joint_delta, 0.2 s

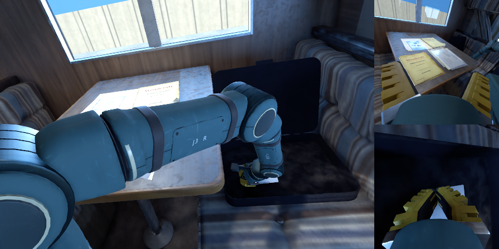R joints 96 77 10 60 54 36 -16, 170 -717 485, 59 -7 -80, 61 -61 50, 0. L joints 15 29 2 117 70 69 37, 505 97 996, 15 -98 -14, -99 -16 6, 87. Torso joints 17. Camera -176 -244 1148, 68 -49 -54, -66 -73 -17

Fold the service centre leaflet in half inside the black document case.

R503480502526501498499500 L501500500500500501500500
